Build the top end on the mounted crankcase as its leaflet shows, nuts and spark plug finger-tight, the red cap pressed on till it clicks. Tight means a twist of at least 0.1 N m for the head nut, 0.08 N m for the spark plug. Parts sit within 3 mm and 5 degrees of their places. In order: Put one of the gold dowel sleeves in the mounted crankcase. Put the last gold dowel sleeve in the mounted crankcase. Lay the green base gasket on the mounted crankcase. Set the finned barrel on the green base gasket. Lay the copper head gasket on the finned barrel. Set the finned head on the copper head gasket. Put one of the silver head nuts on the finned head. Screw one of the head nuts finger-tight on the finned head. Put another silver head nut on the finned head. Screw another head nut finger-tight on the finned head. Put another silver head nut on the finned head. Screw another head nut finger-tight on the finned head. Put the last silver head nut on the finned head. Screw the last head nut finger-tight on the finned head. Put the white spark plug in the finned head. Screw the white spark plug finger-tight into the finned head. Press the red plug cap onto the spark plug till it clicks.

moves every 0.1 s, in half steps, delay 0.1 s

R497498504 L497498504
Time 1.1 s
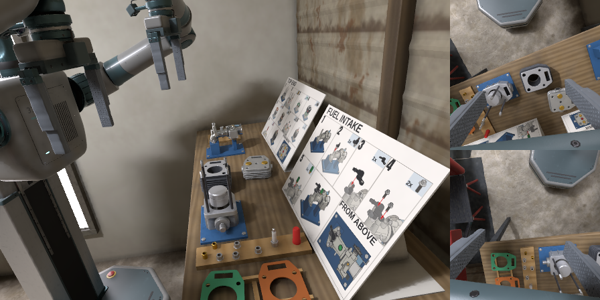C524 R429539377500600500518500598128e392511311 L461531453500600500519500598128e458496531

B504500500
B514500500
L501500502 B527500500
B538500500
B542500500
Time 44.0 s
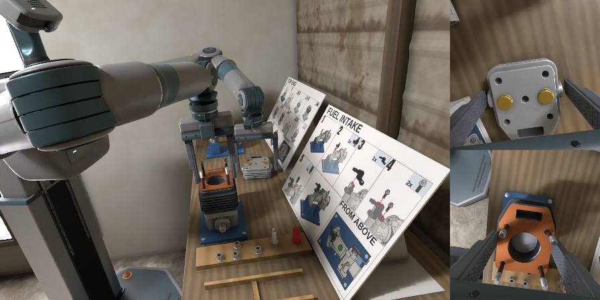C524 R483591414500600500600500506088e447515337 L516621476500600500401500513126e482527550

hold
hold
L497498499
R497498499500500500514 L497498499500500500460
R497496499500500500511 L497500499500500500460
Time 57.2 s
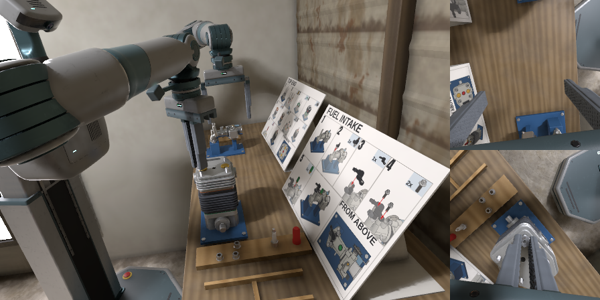C524 R476575404500600500430500571012e439513327 L497571481500600500400500494126e471500562

hold
hold
R497500499 L497498499
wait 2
R497504499
R497512499
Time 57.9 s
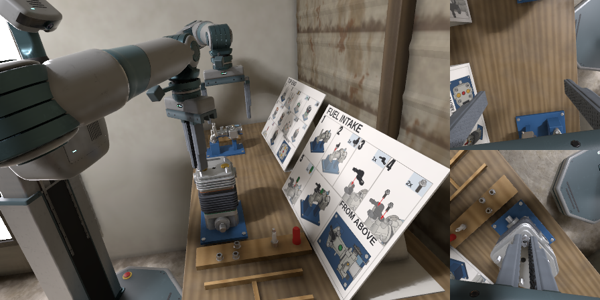C524 R476575403500600500430500571012e439514327 L496571481500600500400500494126e471500562

R497518499
R497518499500508500500
R497512499500548500500
R497506499500596500500e499488503
R496500497500632500500
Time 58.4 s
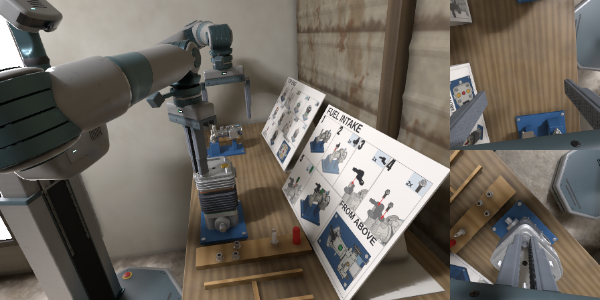C524 R476579403500600500440500580013e439515327 L497571481500600500400500494126e471500562

R496500497500650500500
R496500497500654500500e497480504
R496500497501656502500
R495500498501656502500e496472505
R495500498501656502500
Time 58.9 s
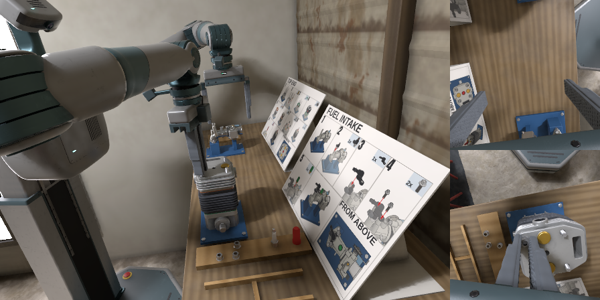C524 R476579403500600500538500593012e438511327 L497571481500600500400500494126e471500562

R495500498501656502500
R495500498501656502500e497476508
R495500498501656502500
R496500500500656500500e495470507
R496500500500656500500
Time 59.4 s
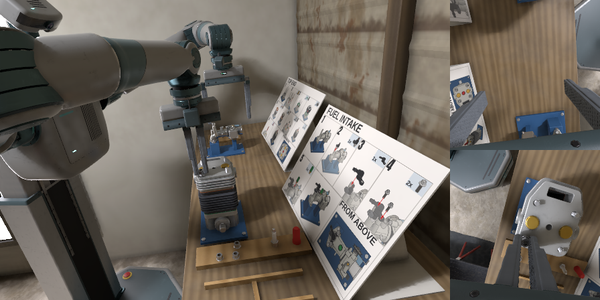C524 R476579403500600500600500510012e437505328 L497571481500600500400500494126e471500562

R497500499500656500500e496468509
R497500499501656502500
R497500499501656502500
R497500499500656500500e495468512
R497500499500656500500
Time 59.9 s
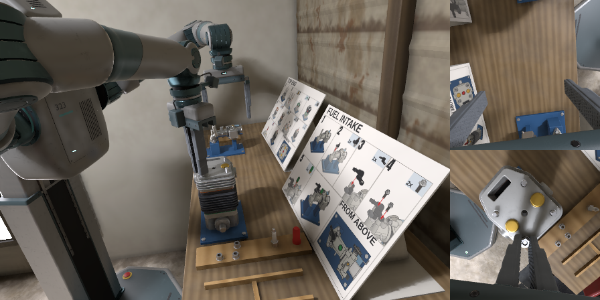C524 R476579403500600500554500416012e436499329 L496571481500600500400500494126e471500562

R497500499500656500500
R497500499500656500500e494464514
R497500499500656500500
R497500499500656500500
R496500497500656500500e493460522
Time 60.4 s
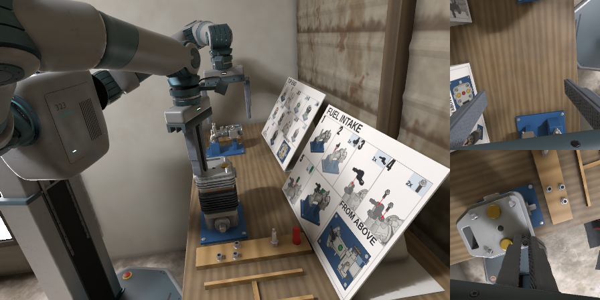C524 R476579403500600500451500413012e434492332 L496571481500600500400500494126e471500562

R496500497500656500500
R496500497500656500500
R496500497501648502500e493458526
R496498497501608502500
hold
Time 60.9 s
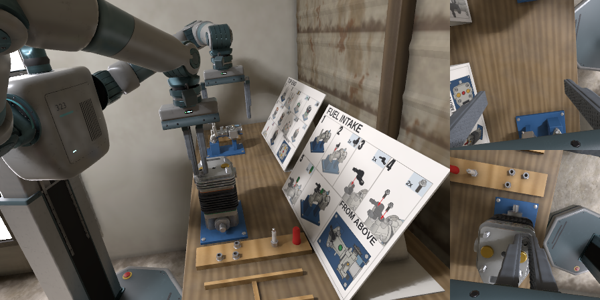C524 R476579403500600500400500502012e432483336 L497571481500600500400500494126e471500562

hold
hold
hold
hold
R496498497498452501514
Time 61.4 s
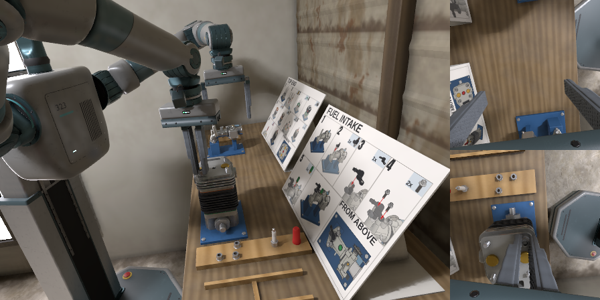C524 R476579403500600500402500519012e431481337 L497571481500600500400500494126e471500562

R496498497497402499509
R496498497499362498500
R497498499499348498500
R498500501500346500500e512546480
R498500501500346500500
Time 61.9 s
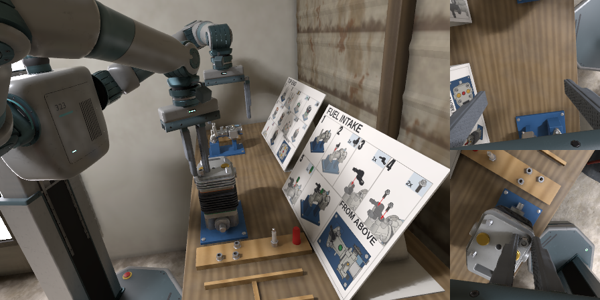C524 R476579403500600500414500449021e432486334 L496571481500600500400500494126e471500562

R498498501500344500500
R497498499499344498500e511540486
R497498499499344498500
R497498499499344498500
R497498499500344500500e511538490
